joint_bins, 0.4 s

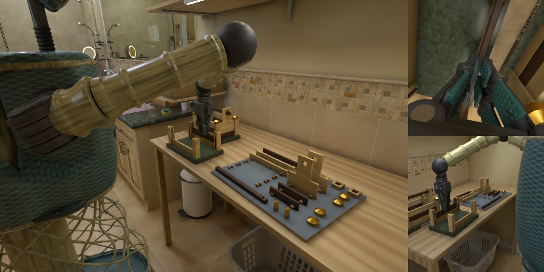R joints 111 7 69 103 -70 -70 -23, 600 189 95, -4 -2 -100, 93 35 -5, 7. Torso joints 574. Base. Camera 283 -859 491, 27 89 -36, 95 -30 -3

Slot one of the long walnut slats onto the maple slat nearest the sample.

127 128 127 128 127 129 128 0 128 128 128 128
